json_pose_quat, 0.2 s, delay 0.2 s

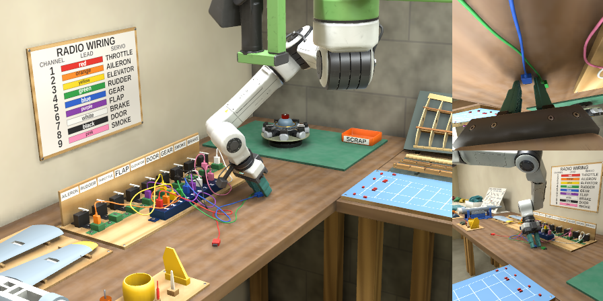R 694 -185 18, -9 -57 -82, 99 -15 0, 28. Base. Camera -406 1360 756, 59 -74 -31, -79 -61 -3
{"arm": {"position": [0.694, -0.185, 0.018], "rotation": [0.196, 0.724, 0.621, -0.228], "gripper": 0.028}, "base": [0.000, 0.000, 0.000]}

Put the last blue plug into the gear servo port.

{"arm": {"position": [0.699, -0.166, 0.018]}}
